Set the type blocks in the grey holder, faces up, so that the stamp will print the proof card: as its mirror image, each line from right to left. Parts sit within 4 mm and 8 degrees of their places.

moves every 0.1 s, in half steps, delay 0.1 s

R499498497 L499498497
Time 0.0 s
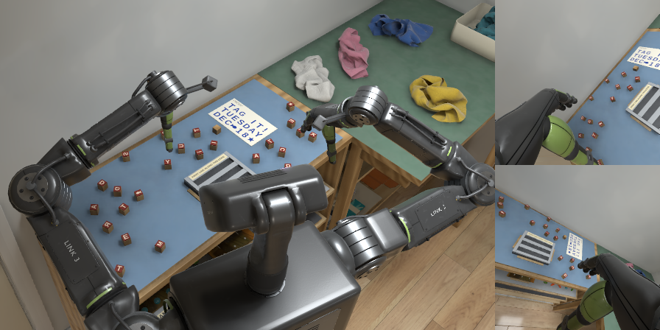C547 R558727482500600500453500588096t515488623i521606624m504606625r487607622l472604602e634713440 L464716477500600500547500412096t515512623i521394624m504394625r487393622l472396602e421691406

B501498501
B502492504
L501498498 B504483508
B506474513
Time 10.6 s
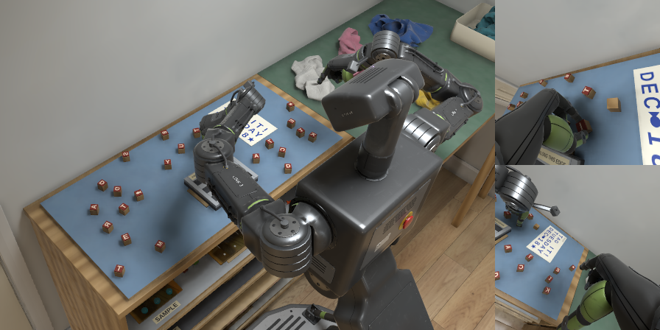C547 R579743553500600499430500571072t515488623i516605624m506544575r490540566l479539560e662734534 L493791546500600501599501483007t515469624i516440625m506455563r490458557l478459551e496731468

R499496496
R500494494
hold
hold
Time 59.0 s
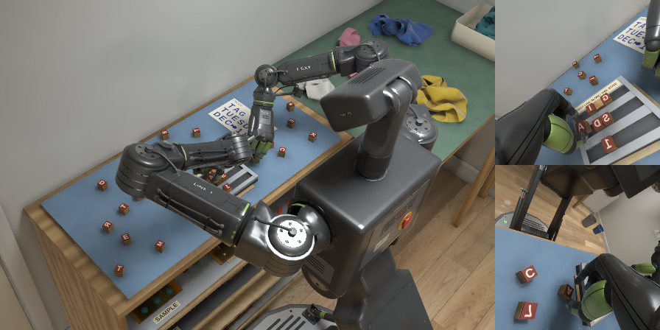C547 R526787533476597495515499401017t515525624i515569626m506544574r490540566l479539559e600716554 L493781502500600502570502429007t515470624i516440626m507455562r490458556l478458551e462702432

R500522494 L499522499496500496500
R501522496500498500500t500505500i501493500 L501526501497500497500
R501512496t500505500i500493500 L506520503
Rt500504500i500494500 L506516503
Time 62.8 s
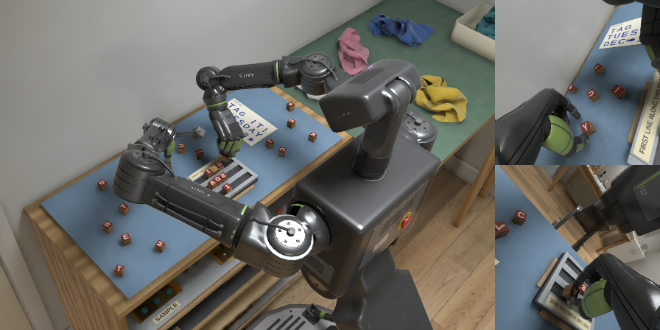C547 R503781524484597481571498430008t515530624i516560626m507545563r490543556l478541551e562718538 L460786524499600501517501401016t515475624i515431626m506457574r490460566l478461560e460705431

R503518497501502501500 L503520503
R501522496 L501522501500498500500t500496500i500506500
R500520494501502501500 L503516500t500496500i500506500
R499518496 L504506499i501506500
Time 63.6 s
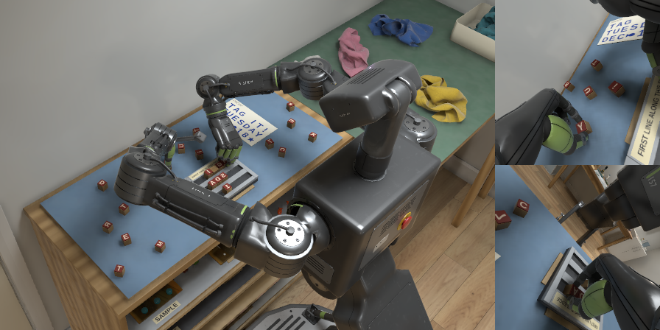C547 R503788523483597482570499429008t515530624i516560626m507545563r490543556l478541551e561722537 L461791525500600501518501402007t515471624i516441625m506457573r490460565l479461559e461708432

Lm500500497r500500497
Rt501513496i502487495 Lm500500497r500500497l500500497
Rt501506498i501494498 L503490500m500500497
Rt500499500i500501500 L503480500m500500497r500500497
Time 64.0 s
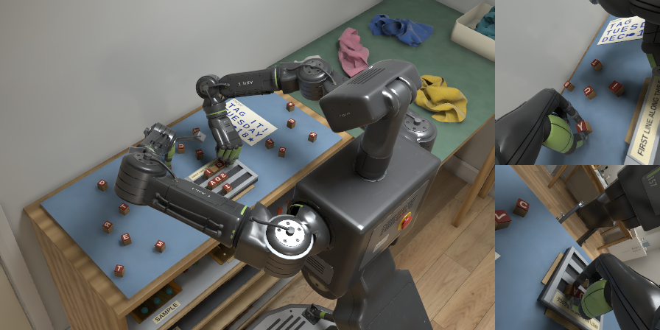C547 R503788523483597482570499429008t515530624i516560626m507545563r490543556l478541551e561722537 L461791525500600501518501402006t515470624i516440626m506456570r491460562l479461556e461708432

R504496499t500497500i500502500 L504468499i502514495m500500497r500500497l501499498
R504494499t500495500i499504500 L507458493500498500500e500474492
R501486499t500493500i499509500m500500502r500499502l500499502 L514452486500492500500m500500497r500499498l500499498e498470487
R501476499t500495500i499507500m500498507r500498506l500499503 L522454480500488500500e494480477
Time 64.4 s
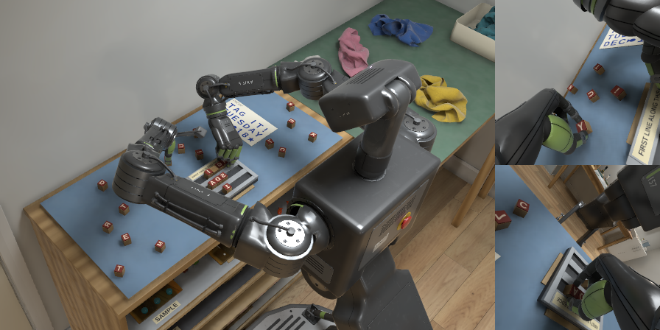C547 R503788523483597482570499429013t515527624i515563626m507545563r490543556l478541551e561721538 L461784524500600501519501402006t515470624i516440626m506456567r491460559l479460553e460703430

R497472503500508500500t500499500m500499504r500498504 L531468474500484500500m500500497r499499498l500499498e494488480
R487472510499520501500m500499507r500497504l501499505 L536488468500480500500e497488486
R466478523499540504500m500501504r500498504 L542496466500476500500
R448492536496562507500t500501500l501499504 L542498463500474500500m500499498r500498499l500499499
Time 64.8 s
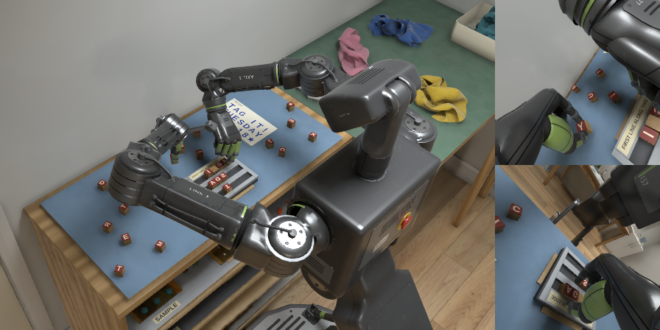C547 R500782524481597483562499421018t515524624i514570626m507544570r490540561l479540556e562719538 L468779518499600501532501405006t515470624i516440626m506456564r490459557l479459551e459700425

R435500543496578510500m500500502l500500502 L542498463500476500500
R428498548497588511500m499500502r500500502l500500502 L543498461500476500500
R427496549500590511500 L543498461500474500500e503498506
R424498549502590513500m500500502r500501501 L546498461500474500500e504496510
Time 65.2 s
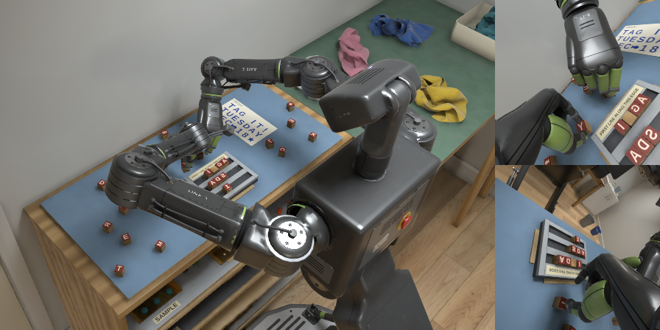C547 R484782535469595497507499400017t515525624i515570626m506544573r490539565l479539559e564721540 L477778510499600502549502413007t515470624i516440626m506455562r490457556l478458551e459700424

R423498548504590513500r500501501 L545498463500476500500e504498513
R421498546506590511500 L541498464500476500500e506504517
R423506542506584511500 L534500468500480500500e506504517
R426520539507582510500 L528500474500484500500e504500513
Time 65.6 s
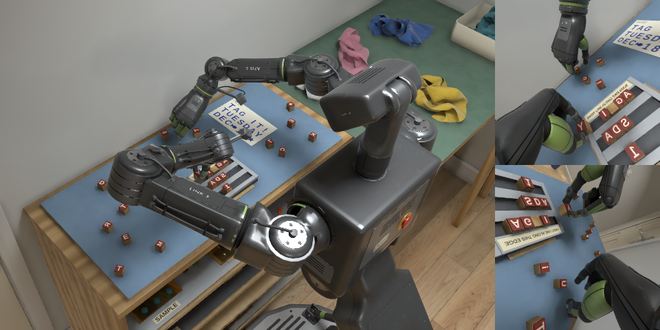C547 R465783548470592524437500422017t515525624i515570626m507544574r490540566l479539560e563720539 L487778501499600502566503425007t515470624i516440626m506455562r490457556l478458551e460700426

R441522532507564507500 L521504481500488500500
R462516519506540506500 L515512487
R482508510504522504500 L508510494499498499500
hold
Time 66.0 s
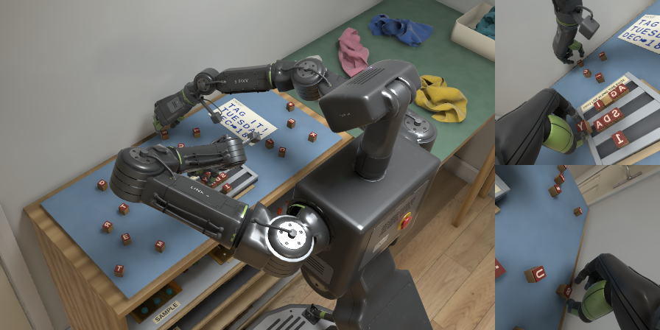C547 R456787553478591536415499448017t515525624i515570626m507544574r490540566l479539560e556720533 L490780498499600502570502429007t515470624i516440626m506455562r490457556l478458551e460701428

hold
hold
hold
L501498499
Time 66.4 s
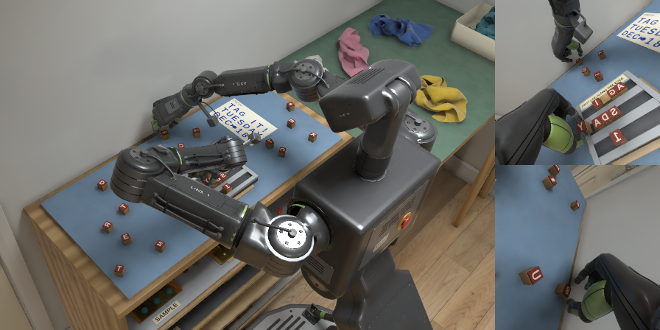C547 R456787554478590537414499450017t515525624i515570626m507544574r490540566l479539560e556719533 L490781498499600502570502429007t515470624i516440626m506455562r490457556l478458551e460701428

hold
R504496496
hold
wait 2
R501512499t500504500i501493499 L501506501501498501500
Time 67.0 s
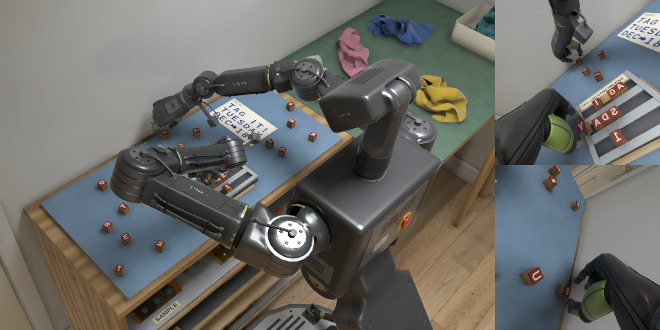C547 R456787553478590537414499449017t515525624i515570626m507544574r490540566l479539560e556719533 L490781498499600502570502429007t515470624i516440626m506455562r490457556l478458551e460701428

R500524497 L500514503501496501500
R501522496t500504500 L504514504
R503512497t500504500i500496500 L509510506
L507512504
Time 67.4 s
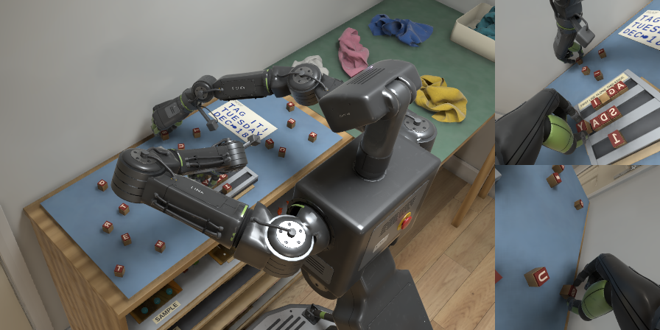C547 R455792553478590537414499449010t515529624i516563625m507544574r490540566l479539560e555723532 L490783499499600502571502430007t515470624i516440626m506455562r490457556l478458551e461703431

Rt500503500i500497500 L504516501
Rt500502499i500498499 L501516499
R503498500t501507498i501493498m500500498r500500498l500500498 L500512497
Rt501512496i502488496m500500497r500500497
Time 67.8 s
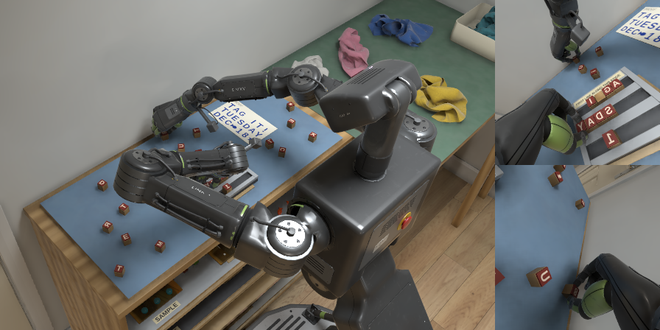C547 R456792553478590537414499449008t515530624i515562625m507544574r490540566l479539560e555723532 L491787499499600502571503430007t515470624i516440626m506455562r490457556l478458551e461706432

Rt501513496i502488496l501500497 L501500499
Rt501513496i502488496m500500497r500500497
Rm500500497r500500497l501501497
R503496497m500500497 Lt502489497i502510497
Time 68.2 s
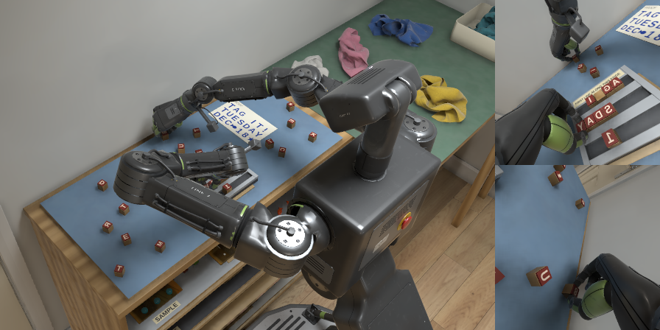C547 R456792553478590537414499449007t515531624i516561625m507544570r490540562l479540556e555723531 L490787499499600502571503430007t515470624i516440626m506455562r490457556l478458551e461706431

R503486497m500500497r500500497l500500498 Lt501496499i501503499
R503474500m500500497l500500498 Lt500501500i500499500
R503464500m500500497r500501497l500500498 L501498499t500503500i499497500
R506456497500498500500 L501494499t500505500i499495500
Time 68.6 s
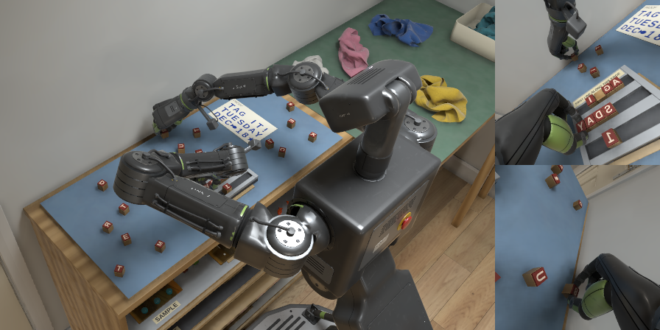C547 R456788553478590537414499450007t515531624i516561625m507544567r490540559l479540553e555720533 L490787499499600502571503430009t515471624i516438626m506455562r490457556l478458551e461706431

R514454486500488500500m500500497r500501498l500501498 L501484499t500507500i499491500m500501505r500500503l500502504
R525458471500476500500 L500474500t500504500i500493500m500501504r500501504l500501503e501480496
R547472446500452500500 L490470499t500501500i500497500m500501508r500502507l501502506e498476487
R568490424500430500500m500501498r499501499l500501499 L476474496500504500500m500500504r500501504l500500503e493480473
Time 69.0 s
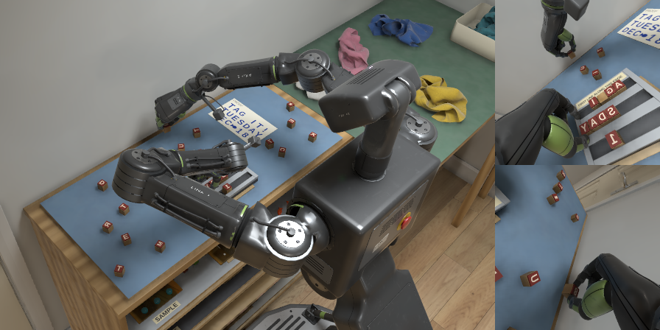C547 R461780546471590532426500433007t515531624i516561625m507544564r490541557l479541552e563714539 L489783499499600502571503430018t515477624i515431626m506456567r490459560l478459554e460703430

R577498413500418500500 L450484494500510500500m500500503r500500504l500500503
R579502407499412499500 L425494491499512501500t500499500m500500502r500500502l500500502
R578502403499410499500t501512497r500502499 L409498487500514500500m500500502r500500502
R578500403497410500500 L405498486499516499500m500500502r500500502e485494432
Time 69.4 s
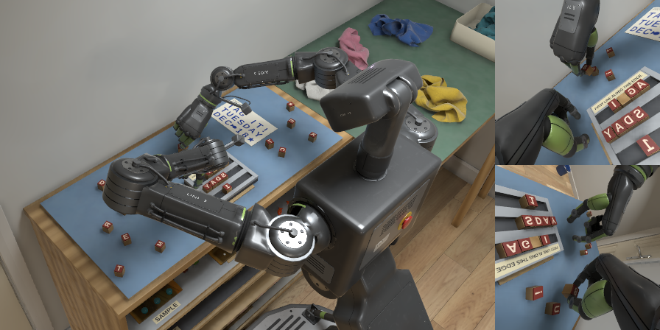C547 R477779526457590508481500402007t515531624i516561625m507545562r490542556l478542551e572719545 L474781498499600502565502424016t515475624i515431626m506457571r490459564l478460558e456701417

R579500401497410497500 L404498487499516499500m500500502r500500502l500501501
R578500406497410497500 L408498488500516500500m500500502e489516442
R572500409497414497500 L411508488500514500500m500500502r500501501
R565502416499422499500 L416518488500514500500l501500501
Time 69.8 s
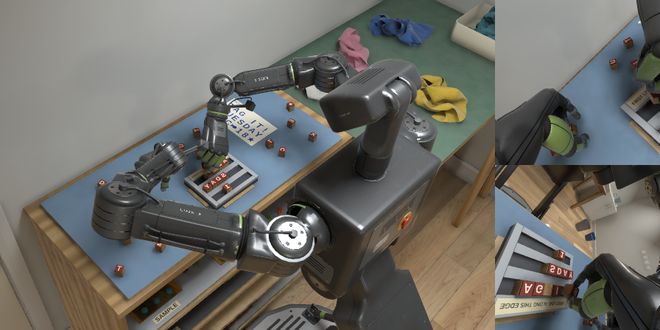C547 R494779504461590479546499411007t515531624i516561625m507545562r490543556l478542551e570721544 L453782495500600501556501417016t515475624i515431626m507457573r490459566l478461559e454703405

R549506436499442499500 L439520491499510501500e496522484
R531510460500464497500 L466518495499506501500e496528490
R518508481500482497500 L487508499
R508502494499494499500
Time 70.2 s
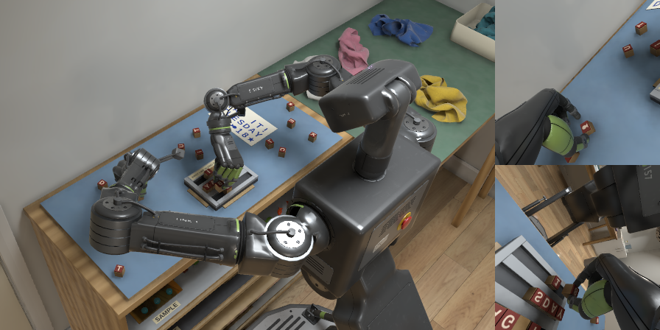C547 R501781494470590468571498430007t515531624i516561625m507545562r490543556l478542551e566722541 L443786494500600500551500414016t515475624i515431626m507457574r490460566l479461560e453707402

L503496500501500501500
hold
L503498500
hold
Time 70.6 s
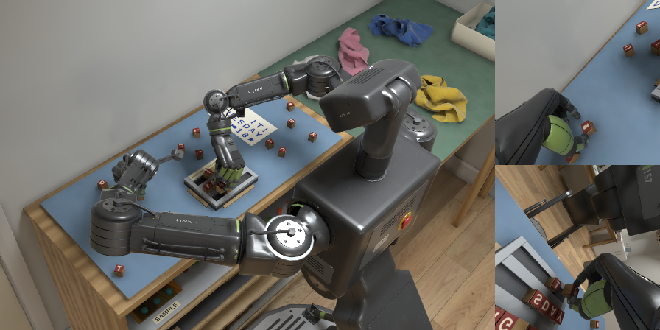C547 R502781494470590467571498430007t515531624i516561625m507545562r490543556l478542551e566722541 L443786494499600501551501414016t515475624i515431626m507457574r490460566l479461560e453707402

hold
R501500501 L504496501
R503500503
L504496501
hold
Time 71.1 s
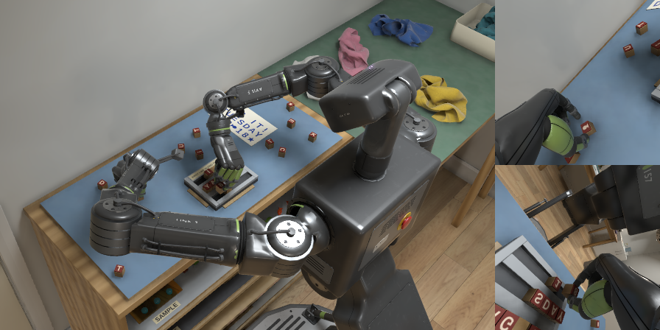C547 R501781495470590467571498430007t515531624i516561625m507545562r490543556l478542551e566722541 L443786494499600501551501414016t515475624i515431626m507457574r490460566l479461560e453707402

hold
hold
R503510500503500503500 L501512501t500495500i500506500
R504522501 L501524501
R506524503501500501500 L501522501i500507500
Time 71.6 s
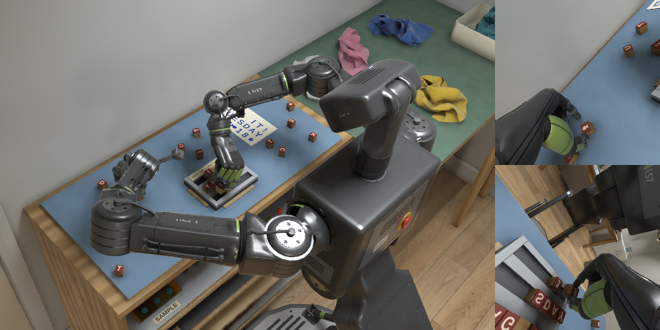C547 R502783495470590468571499430007t515531624i516561625m507545562r490543556l478542551e566723541 L443788494499600501551501414013t515473624i515434626m507457574r490460566l479461560e453709403

R506520503 L503512503t500496500i501507500
R506516503 L504504501t500496500i501507500
R506512503 Lt500499500i501503499
Lt501494498i501507497m500500499r500500499l500500499
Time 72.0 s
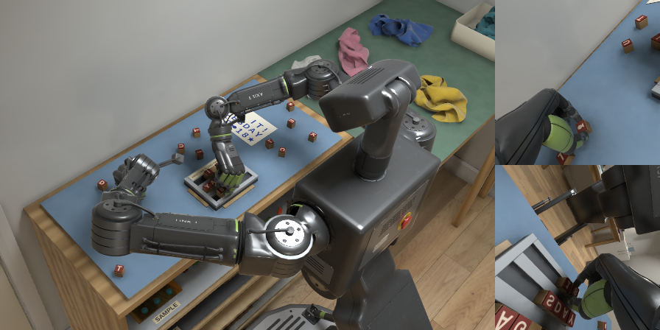C547 R502788495469590469571500430007t515531624i516561625m507545562r490543556l478542551e567725541 L443791494499600501551501414007t515470625i516439627m507457574r490460566l479461560e453710403

Lt501489496i502512495m500500497r500500497l500500497
Lt502485496i502514495
Lm500500497r500500497
Rt501509497i501491497 L503496500m500500497r500500497l501499498
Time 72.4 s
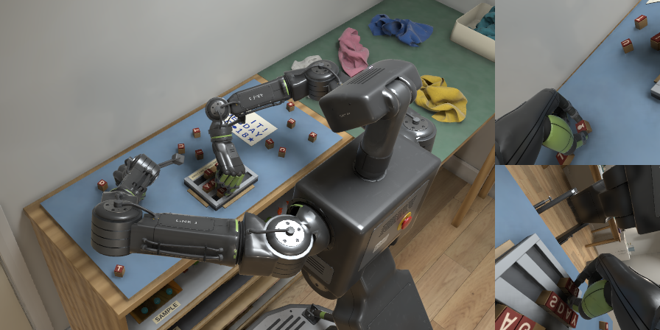C547 R502788495469590469571500430007t515531624i516561625m507545562r490543556l478542551e567725541 L443791494499600501551501414006t515470624i516440625m507457571r490460564l479461557e453710403

Rt500503499i500497499 L503488500m500500497l501499498
Rt500499500i500501500 L503476500m500500497r500500497l501499498
Rt500497500i500503500 L510462501t501486496m500500497r500500497l500500498
R503494500t500496500i500504500 L518454501500498500500
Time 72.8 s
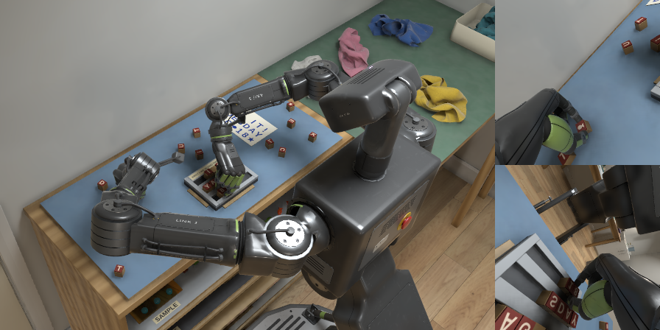C547 R502788495469590468571500430009t515530624i515563625m507545562r490543556l478542551e567725541 L444788494499600501551501414006t515470624i516440625m507456568r491460561l479460555e453708402

R503484500 L533454504500496500500m500500497r500499497l500500498
R501474501t500497500i500503500m500499503r500499502l500499501 L551458508500494500500e504474513
R499470513503512500500i500502500m500499506r500496504l500500503e504476507 L571474510499492501500
R495472528503528497500i500502500r500499505l500499504 L584490512499492501500t502486496m500499498r499499499l500499499
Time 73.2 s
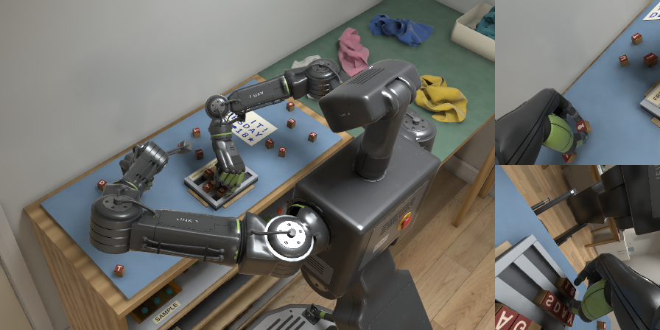C547 R502785496469590469570500429014t515526624i515566625m507545564r490543557l478541551e568722542 L452779496499600501554501416006t515470624i516440625m507456565r491459557l479460552e454703404

R484482554503552497500m499500506r500499503l501498506 L592496514500490500500
R474494578503574494500m499499506r500500506 L595498514500490500500
R470496594503588491500l500500503 L596498516500490500500r500499499l500499499
R467496599503596491500r500499504l500500502 L598500514500490500500e515504571
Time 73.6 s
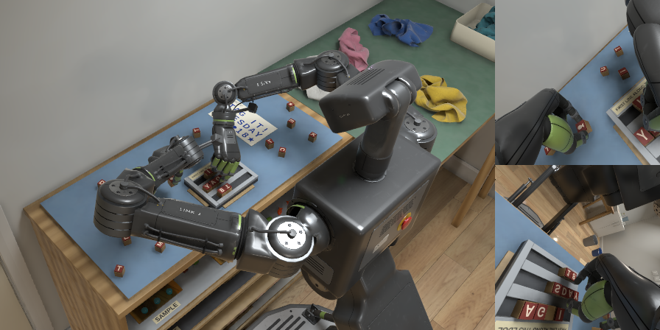C547 R497782510463592487532500405015t515526624i515568625m506543571r490541563l479539558e576719547 L472778499499600501560501420007t516470624i516440625m507455563r490459557l479459552e455704415

R466496598500596492500m500501502r500500502 L595498514501490501500e521500576
R464496599500598492500 L595498512500490500500e526500579
R462496599497596492500 L591498510500490500500e531504577
R460498601496596493500m500500501 L586498512500492500500e535506576
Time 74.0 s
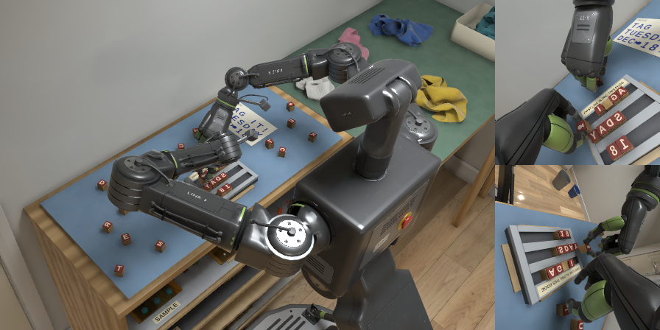C547 R489782533472595512460500408016t515525624i515568625m506544574r490540566l478540559e581714549 L493778502499600501566502425007t516470624i516440625m507455563r490458556l478458551e461704432

R462510597494592494500i499500501 L574498510500492500500e530506563
R464518588494584497500l501499501 L555500506500494500500e526508548
R474520564497562497500 L537508502500496500500e520510534
R483516537499538499500 L523512500
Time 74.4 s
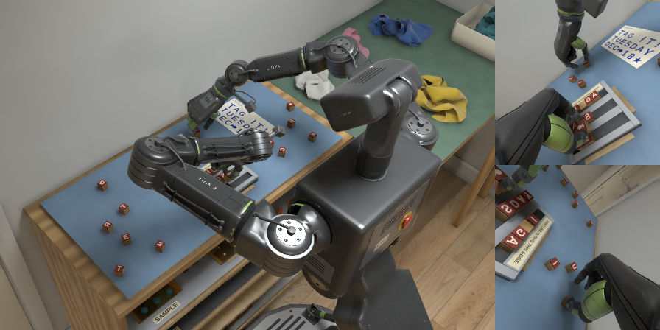C547 R482785554488597520412499452016t515525624i515569626m506543574r490540566l479539560e576710547 L507779504498600501570502428007t516470624i516440625m507455563r490458556l478458551e467706444

R492508514500518500500 L511508500
R499500501i500500499
hold
L500498497
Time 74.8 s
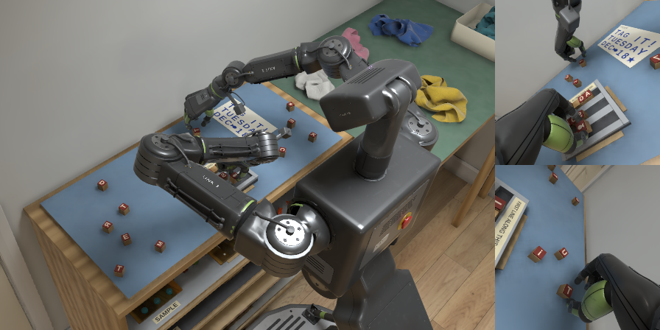C547 R480787558491597521407499463016t515525624i515569625m506544575r490540566l479539560e574709546 L509781504498600501570502429007t516470624i516440625m507455563r490458556l478458551e468707445

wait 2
L500498497
R500498494 L499498496
L497498497
hold
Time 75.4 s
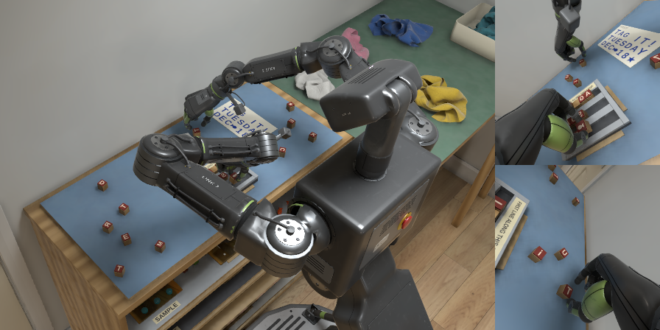C547 R480787557491597521407499463016t515525624i515569625m506544575r490540566l479539560e574709546 L509781504498600501570502429007t516470624i516440625m507455563r490458556l478458551e468707445

L500498497
R501498499
R501504499t500503500i500496500 L500504497499498499500
R500518497 L499516499497498494500
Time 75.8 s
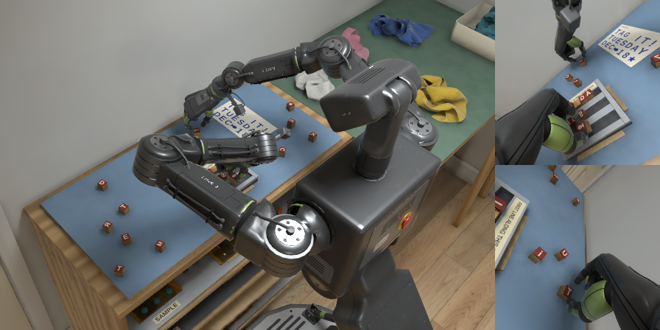C547 R480788557491597521407500463015t515526624i515568625m506544575r490540566l479539560e574710546 L509781504499600501571501429007t516470624i516440625m507455563r490458556l478458551e468708444

R499522496 L496522499496498493500
R500518497t500503500i500496500 L496522496
R501508499i500496500 L498518493
Rt500503500i500496500 L499514496
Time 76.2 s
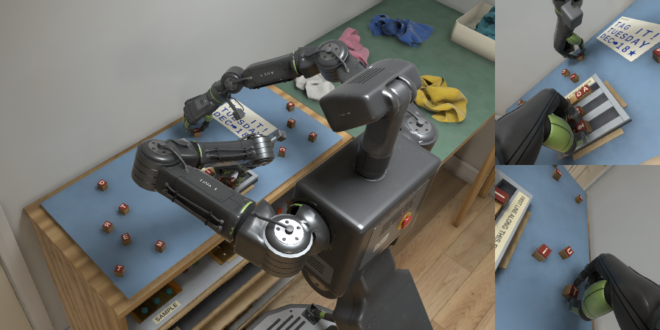C547 R480792557491597521407500463009t515529624i515564625m506544574r490540566l479539560e573713545 L508786504502600499571498430007t516470624i516440625m507455563r490458556l478458551e467711444

Ri500496500 L500510497t503485495i502513496r500499500
Rt500501500i500498499
Rt501506499i501493498m500500498r500500498l500501498
Rt501512497i502488496m500500497r500500497l500500497
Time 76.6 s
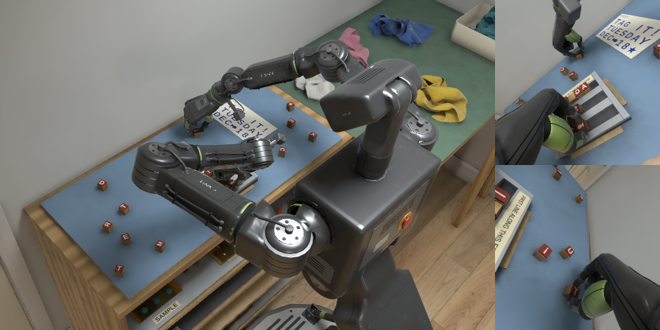C547 R480792557491597521407499463008t515530624i515562625m506544574r490540566l479539560e573713545 L508788503502600499571498430006t516469624i516439626m507455563r490457556l478458551e467712444

Rt502514496i502488496l501500497 Lt502487496
R500494497t502514496i502487496m500500497r500500497l501500497 Lt501493498i501508498
R500484497m500500497r500500497 Lt500499500i500501500
R503470497500494500500m500500497l500500498 Lt500502500i500498500
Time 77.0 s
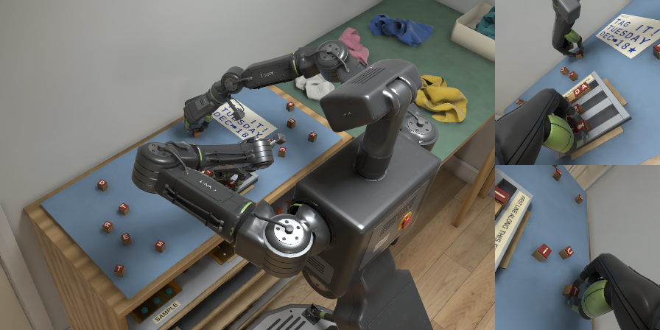C547 R480791557491597521407499463007t515531624i516561625m506544570r490540562l479539556e573712545 L508788503502600499571498430007t516470624i516439626m507455563r490457556l478458551e467712444

R508458494500484500500t501514496m500500497r500500497l500500498 L501496499t500504500i499496500
R513456487501466499500 L501490499t500506500i500492500m500500502r500501502l500501501
R520456480501440499500m500500497r500501497l500501498 L501480499t500506500i500492499m500500504l500502503
R531466474499422499500 L499474496t499502500i500496499m500501504r500502506l501502506e497476494
